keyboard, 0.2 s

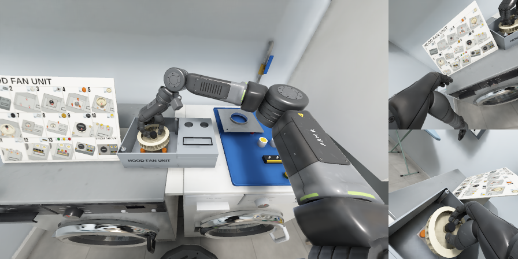R -141 355 365, 0 100 0, -97 0 -24, 26, tips 15 26 124, 24 67 125, 6 67 125, -10 40 65, -22 40 58. L -488 240 24, 0 100 0, 25 0 -97, 96, tips 15 12 123, 21 -106 124, 4 -106 125, -13 -107 122, -28 -104 102. Base. Head -20 35. Camera 444, 3 67 74, 100 -5 0

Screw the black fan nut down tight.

R> f1 w1 q23 x1 little 1 0 1
